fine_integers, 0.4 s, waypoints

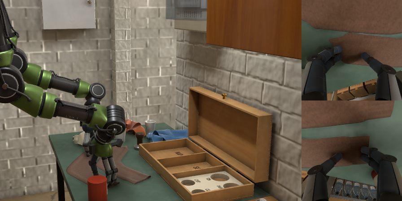R 405 -159 19, 0 0 -100, 40 -92 0, 45, tips 0 -32 146, 12 30 146, -12 30 146. L 431 134 19, 0 0 -100, -55 -84 0, 46, tips 0 32 145, 12 -31 146, -12 -31 146. Base. Camera 109 -1396 586, 35 91 -23, 93 -36 0
40490,-15935,1872,-30761,-6335,-34,4524,0,-3210,14561,1152,3024,14620,-1151,3024,14620,43100,13390,1862,30098,-8941,-37,4595,0,3211,14539,1152,-3093,14637,-1151,-3096,14639,0,0,0

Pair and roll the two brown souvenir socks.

40518,-15900,1760,-30763,-6331,-28,3406,0,-2567,14563,1151,2391,14663,-1151,2394,14663,43100,13390,1662,30125,-8844,51,3504,0,2583,14540,1152,-2462,14638,-1151,-2476,14639,36,9,-4
